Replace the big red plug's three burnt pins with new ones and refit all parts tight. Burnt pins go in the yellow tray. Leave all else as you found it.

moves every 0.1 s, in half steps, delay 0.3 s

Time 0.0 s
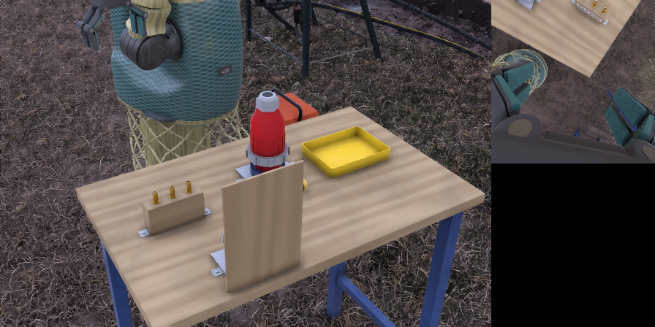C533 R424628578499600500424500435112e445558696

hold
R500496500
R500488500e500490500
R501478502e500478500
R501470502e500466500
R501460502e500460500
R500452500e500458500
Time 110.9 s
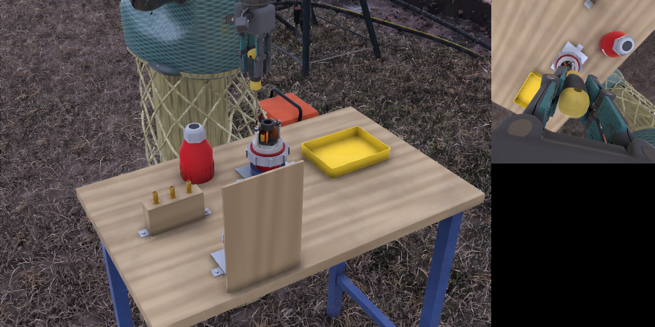C533 R503648582500600500425500566031e387558593

R500506500499414498500e487536482
R499506498499396498500e484542479
R499506498499394498500
R500506500499392498500e489540481
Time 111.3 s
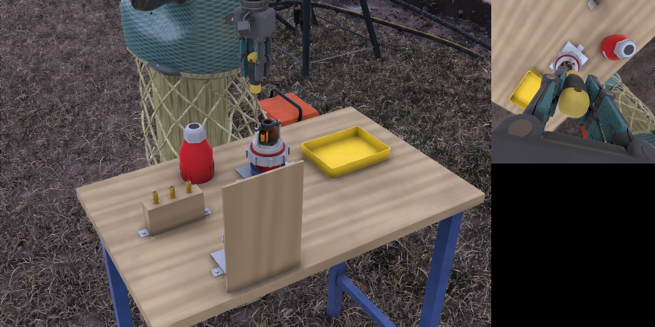C533 R503650583499600499412500548031e387561591

R502504499499392498500
R502504499500392500500e492538482
R502504499499392498500
R500504500499394498500e492534486
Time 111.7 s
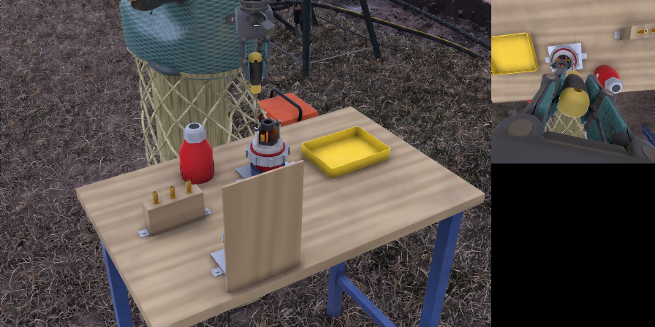C533 R503650582500600499402500480031e385567588

R500504500499396498500
R502504499499396498500e496532486
R502504499500396500500
R502504499500398500500e497528488
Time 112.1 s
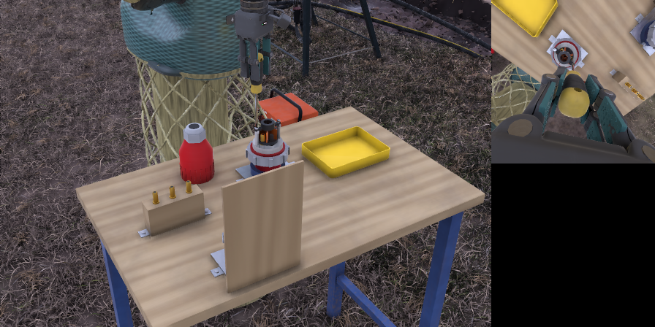C533 R503650582500600500447500415031e384574585

R501504502499398498500
R500504500499396498500e495528489
R500504500499396498500
R502504499499398498500e498524490
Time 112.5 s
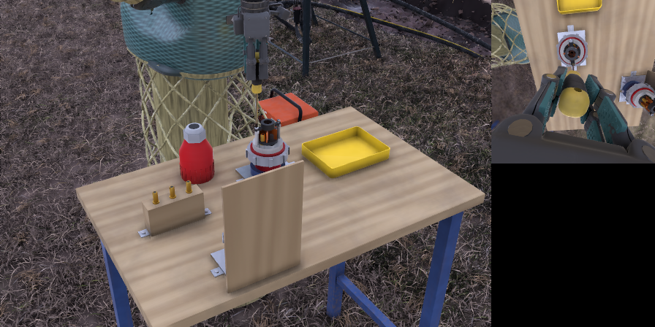C533 R503650582500600501530501405031e383581582

R503504501497398499500
R501504502497396499500e499524492
R500504500499396498500
R500504500499398498500e497524493
